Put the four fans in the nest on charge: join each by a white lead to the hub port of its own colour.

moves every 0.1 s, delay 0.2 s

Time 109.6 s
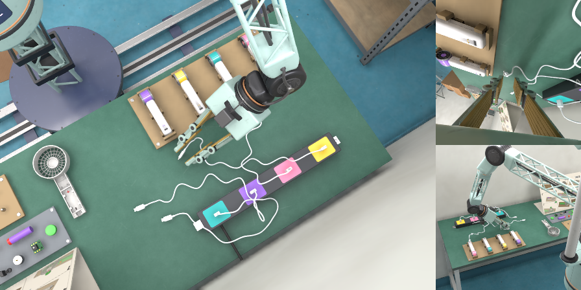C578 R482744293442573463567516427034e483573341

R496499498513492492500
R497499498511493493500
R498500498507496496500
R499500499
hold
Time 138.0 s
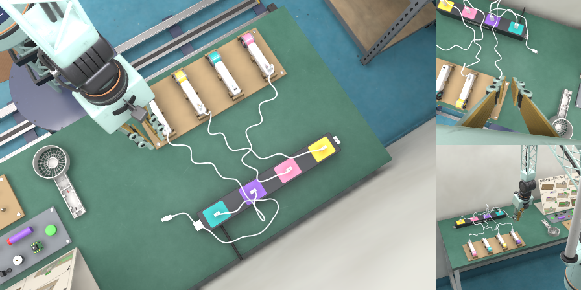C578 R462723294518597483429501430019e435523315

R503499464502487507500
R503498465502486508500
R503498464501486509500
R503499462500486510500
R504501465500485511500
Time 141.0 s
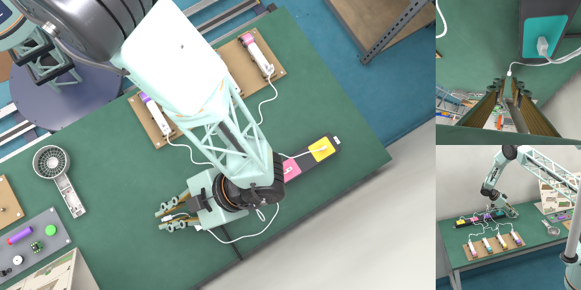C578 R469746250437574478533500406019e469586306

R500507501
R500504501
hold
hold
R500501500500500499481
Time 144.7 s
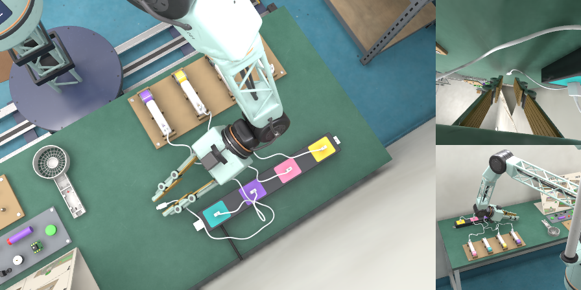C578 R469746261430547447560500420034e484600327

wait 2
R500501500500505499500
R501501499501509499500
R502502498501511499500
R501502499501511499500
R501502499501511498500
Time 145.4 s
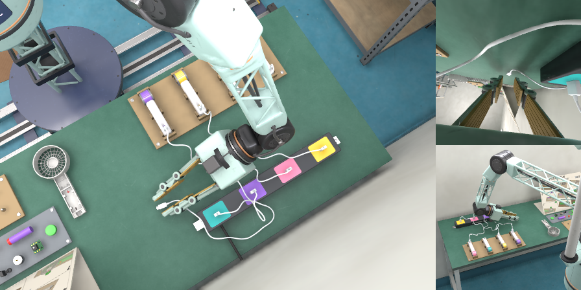C578 R469747260425548455551500414034e483602324

R501502499500510498487
R500504499500506499500
R500506500
R500507500
R500507500
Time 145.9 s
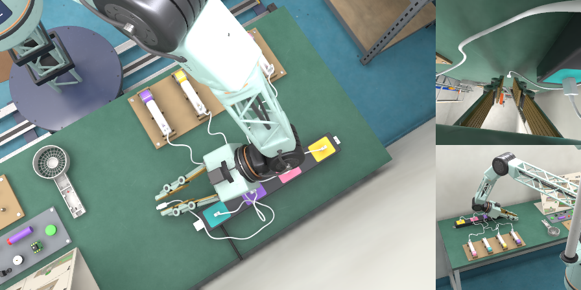C578 R470749260420550467538500408021e481607319

hold
R500502500
R500502500500500500490
R500502500500500500490
R500502500500500500490
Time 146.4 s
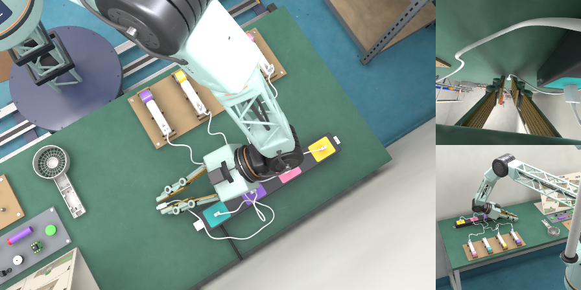C578 R470750260420550467539500408021e481609319

R500502500500499500488
hold
hold
R500500500
R500495499500501499500
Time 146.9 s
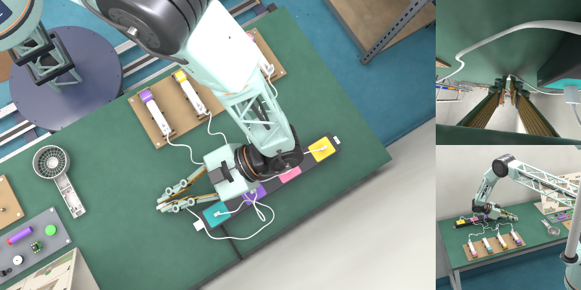C578 R470750260420550466539500408011e482609319

R500487499501502497500
R501475498501505493500
R502466496501508488500
R503463494502510485500
R503464494502511484500
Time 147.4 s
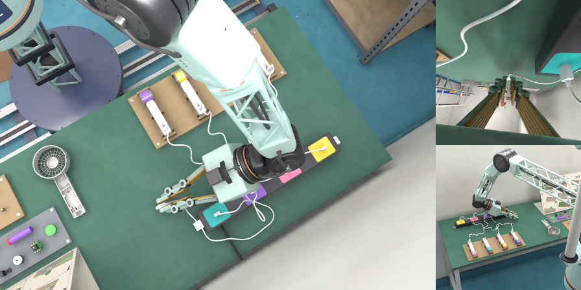C578 R470741259424557470534496406011e478594317

R505465494501511484500
R506466493501511484500
R508467493500511484500
R509468493500511483500
R510469494500510484500
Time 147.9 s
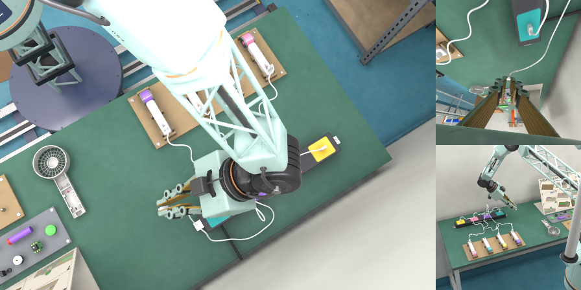C578 R473722255440578483513489401011e463564312

R511470493500510484500
R514471493499510484500
R515471494499510484500
R517473495499510483500
R518474496498510483500
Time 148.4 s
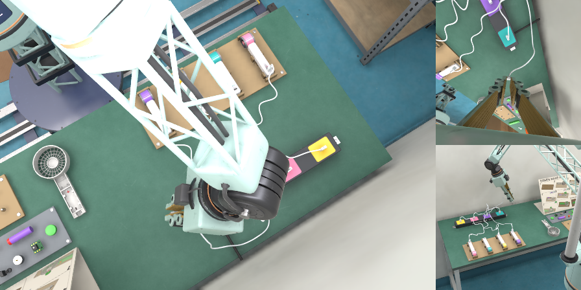C578 R480705252464593490491486401011e448541311

R521476498498510484500
R525477501499510484500
R528481504499509484500
R531484509499509483500
R533490518499510483500
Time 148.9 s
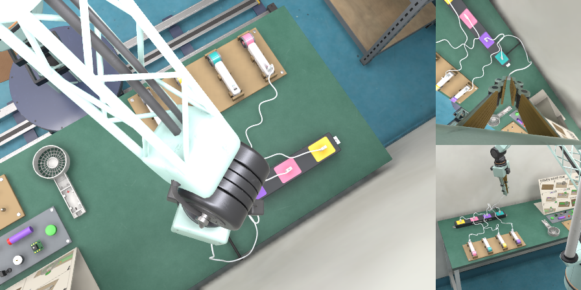C578 R493692252490599491468488406011e437526314

R534497526500510484500
R530505535502510485500
R525511541502510487500
R519514545502510488500
R515516548503510490500
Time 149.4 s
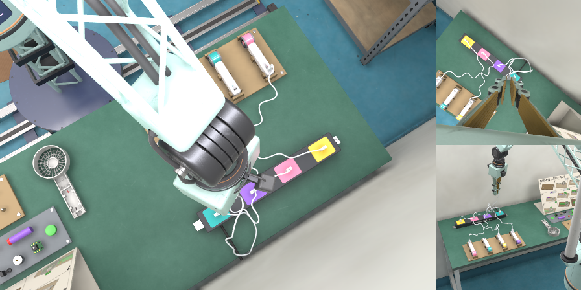C578 R510692267515598489448499414011e436519323

R510518549503510492500
R508518550502510493500
R505518551501510494500
R503518551500510495500
R502517550499509497500
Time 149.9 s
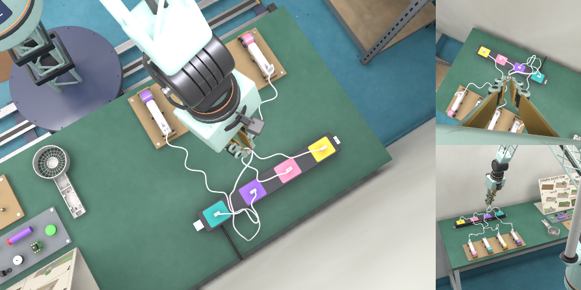C578 R515701294528595486433509427011e443517335

R500517551498508497500
R498518551497507498500
R497518550496507499500
R493520549495506500500
R491522546494505500500
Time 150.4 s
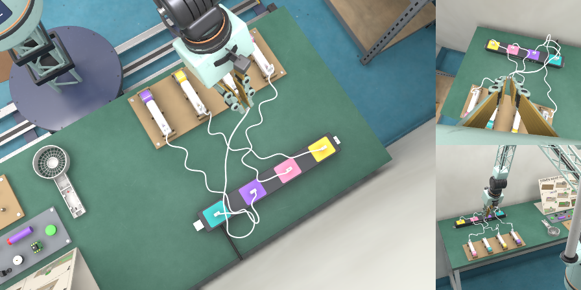C578 R515711321531592476422510438011e455520354

R492530540493505500500
R494537533493506501500
R497538520493506501500
R498533510494504501500
R499523503497502501500
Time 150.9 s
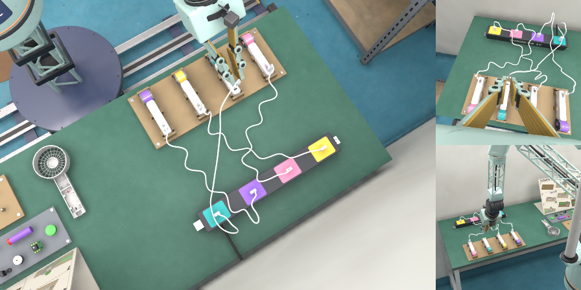C578 R511727341528588460416502446011e473536376

R500514501
R501507500
R501504500
R500502500
hold
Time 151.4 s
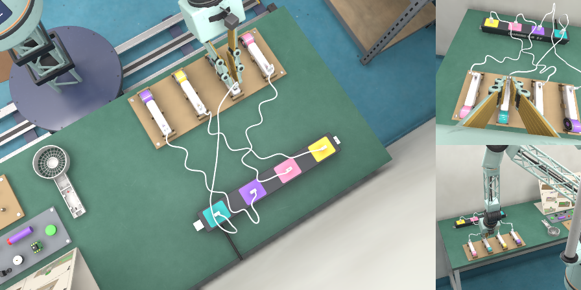C578 R511735342526587457415500447011e479544379

hold
hold
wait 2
R500502500
R500504501
R500504501
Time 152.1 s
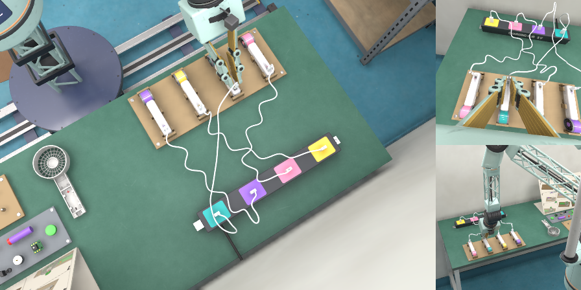C578 R511736342526587458415500447011e479545379

R500503500
R500502499
R501502498
R501502499
R500503500
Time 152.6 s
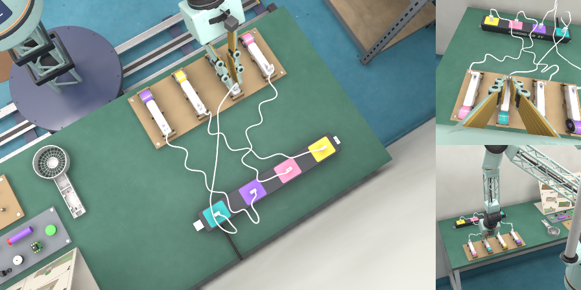C578 R511737342526587458415500447011e480546379

hold
hold
hold
R500504499
R500506499
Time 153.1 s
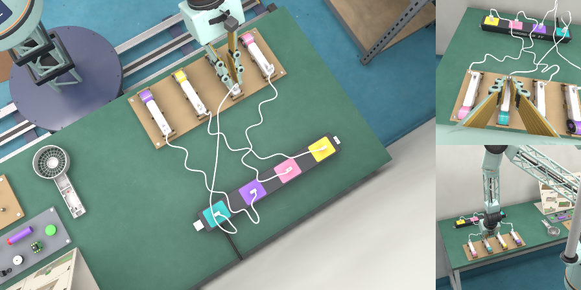C578 R511737342526587457415500447011e480547379

R500510499
R500512500
R500510500
R500508500
R500504500
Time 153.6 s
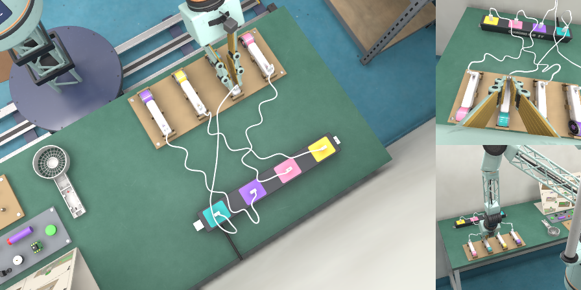C578 R511739342527586456415500447011e482549379

R500499500
R500497500
R500496500
hold
hold
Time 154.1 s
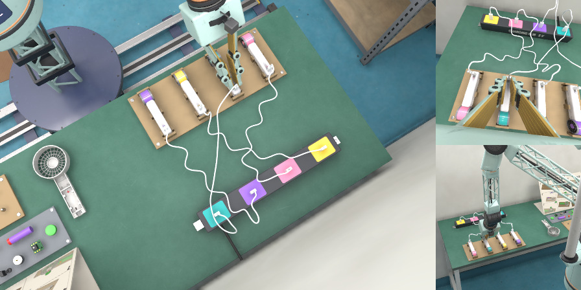C578 R511738342526587458415500447011e480547378

hold
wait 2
R500501500
R500503500500500500523
hold
hold
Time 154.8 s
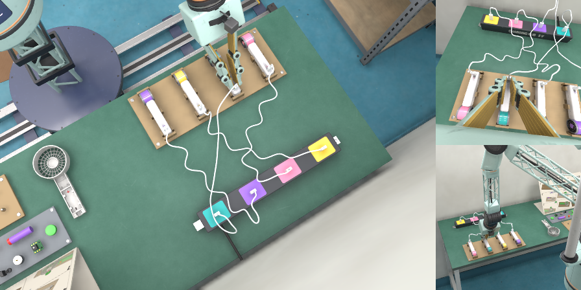C578 R511739342526587458415500447011e481548378

hold
hold
hold
R500499501
R499495503
R497489505
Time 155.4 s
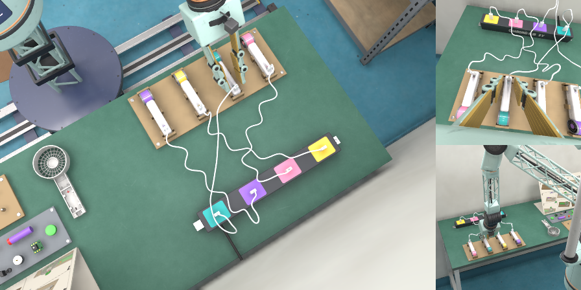C578 R511739342526587458415500447034e481548379

R494481508
R493474511500500500516
R492466514
R492460514500501500540
R492455512500501501540
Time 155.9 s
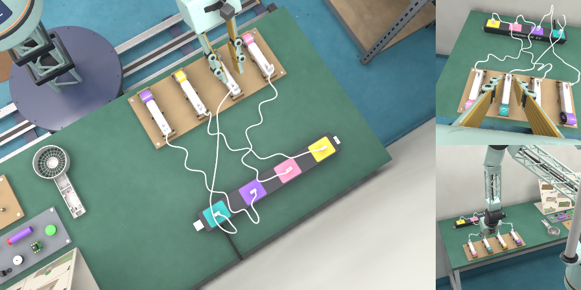C578 R508727347527587458415501447047e474536384

R493453511500500501540
R495454508500500501540
R496458505499501501540
R498465504500501501540
R499472503500500500540
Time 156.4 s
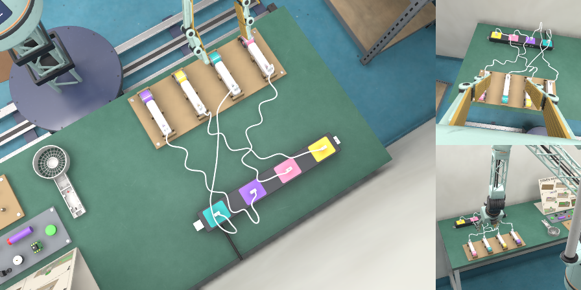C578 R505702352527587458415500447119e456514390

R500482501500500500540
R501490500500500501528
R501496500
hold
R500500500
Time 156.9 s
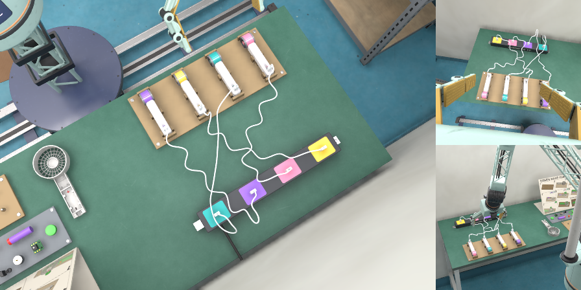C578 R504693353526587458415500447176e448506391

hold
hold
hold
hold
hold
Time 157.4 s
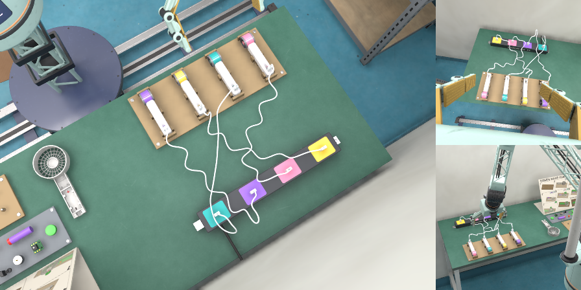C578 R504693353526587458415500447176e449506391

hold
hold
hold
hold
hold
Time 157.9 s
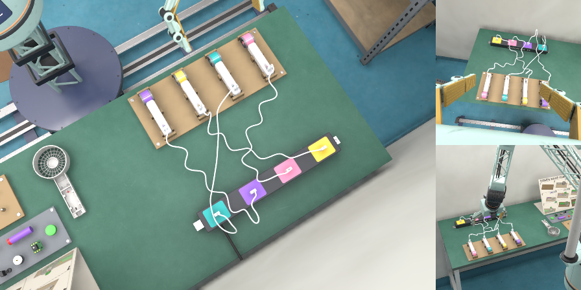C578 R504693353526587458415500447176e449506391

done
